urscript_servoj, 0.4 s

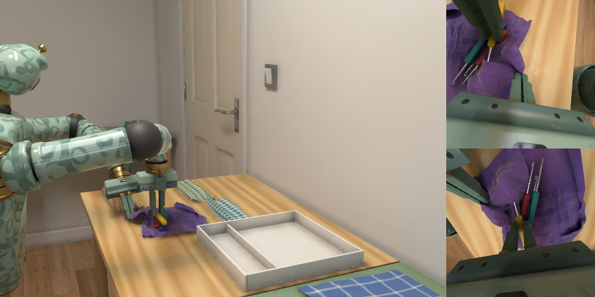R joints 118 12 -106 89 -105 92 -43, 532 -13 46, -2 0 -100, 100 1 -2, 12. L joints 103 47 -101 123 -109 51 -31, 467 58 18, 8 -59 -80, -100 0 -10, 2. Torso joints 169. Base. Camera 190 -1307 521, 39 90 -21, 92 -40 -1
servoj([2.0582, 0.2063, -1.8478, 1.5590, -1.8398, 1.5998, -0.7585]) # right
rq_move(227) # right
servoj([1.7969, 0.8142, -1.7626, 2.1383, -1.8977, 0.8853, -0.5330]) # left
rq_move(250) # left
set_torso([0.169])
set_base([0.000, 0.000, 0.0000])

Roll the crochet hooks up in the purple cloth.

servoj([2.0500, 0.2058, -1.8485, 1.5489, -1.8482, 1.5887, -0.7429]) # right
rq_move(233) # right
servoj([1.7965, 0.8133, -1.7632, 2.1374, -1.8951, 0.8858, -0.5360]) # left
rq_move(246) # left
set_base([0.000, 0.000, -0.0003])
